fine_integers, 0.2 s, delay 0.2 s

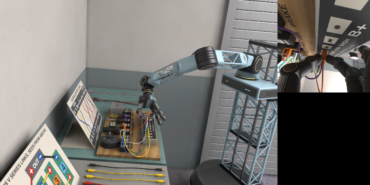R 808 -15 905, 29 72 -63, -95 30 -10, 6, tips 0 -15 174, 30 95 177, 0 13 177, -30 108 171. Base. Camera 1511 1387 1612, -39 -86 -32, -92 38 8
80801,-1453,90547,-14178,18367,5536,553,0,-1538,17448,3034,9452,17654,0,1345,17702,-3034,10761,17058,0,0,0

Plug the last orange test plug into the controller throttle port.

80761,-1433,90478,-14197,18421,5516,870,0,-1752,17426,3034,9442,17662,0,1445,17702,-3034,10817,16987,11,0,1
